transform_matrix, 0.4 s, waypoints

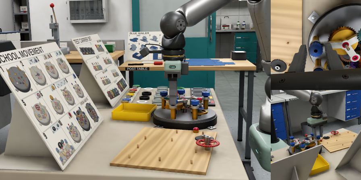R 429 277 91, 0 0 -100, -2 -100 0, 34. Base. Camera 410 1383 337, 12 -97 -19, -99 -12 -2
matrix: 1.000 -0.022 0.002 0.429 -0.022 -1.000 -0.002 0.277 0.002 0.002 -1.000 0.091; gripper: 0.034
base: 0.000 0.000 0.000

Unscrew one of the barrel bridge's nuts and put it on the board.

matrix: 0.555 -0.832 0.001 0.429 -0.832 -0.555 0.002 0.277 -0.001 -0.002 -1.000 0.091
